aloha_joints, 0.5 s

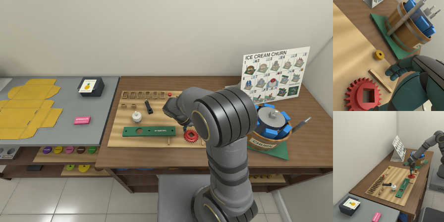R joints -32 21 -10 122 -36 59 137, 384 31 917, 0 1 -100, 0 -100 -1, 62, tips 12 2 104, 20 76 105, 5 77 105. Torso joints 578. Base. Head 0 52. Camera 14 159 1543, 61 0 -79, 0 -100 0
[-0.561, 0.361, -0.166, 2.131, -0.623, 1.024, 2.394, 0.76, 0.012, 0.002, 0.104, 0.020, 0.076, 0.105, 0.005, 0.077, 0.105, 0.578, 0.000, 0.000, 0.000, -0.001, 0.909]

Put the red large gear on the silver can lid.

[-0.568, 0.496, -0.172, 2.112, -0.644, 0.936, 2.472, 0.77, 0.012, 0.002, 0.104, 0.020, 0.077, 0.105, 0.005, 0.077, 0.105, 0.578, 0.000, 0.000, 0.000, -0.003, 0.908]
